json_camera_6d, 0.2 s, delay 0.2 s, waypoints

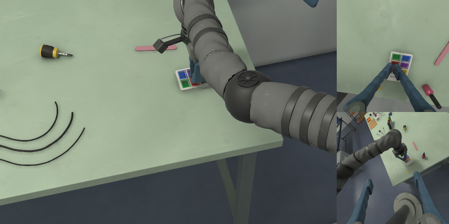R 298 -270 1200, -61 61 51, 10 -58 81, 124. L 74 -95 1484, 6 60 80, -22 -77 59, 3. Camera 1177, -6 -59 -80
{"right": {"position": [0.298, -0.270, 1.200], "rotation": [-0.787, -0.546, -0.288, 0.102, -0.576, 0.811], "gripper": 0.124}, "left": {"position": [0.074, -0.095, 1.484], "rotation": [-0.974, 0.210, -0.083, -0.218, -0.775, 0.594], "gripper": 0.003}}

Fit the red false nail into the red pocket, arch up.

{"right": {"position": [0.297, -0.270, 1.199], "rotation": [-0.787, -0.546, -0.289, 0.101, -0.575, 0.812], "gripper": 0.124}, "left": {"position": [0.073, -0.085, 1.494], "rotation": [-0.974, 0.209, -0.086, -0.219, -0.777, 0.591], "gripper": 0.000}}
